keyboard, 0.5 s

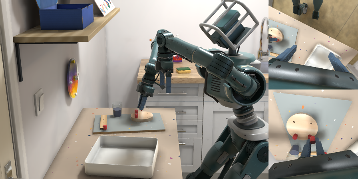R 19 675 1914, -29 95 -11, 35 0 -94, 16. L 127 489 1655, 0 100 0, 15 0 -99, 110. Base. Camera 766, -1 29 96, 100 2 0

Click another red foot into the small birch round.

R> d24 f19 w6 x16
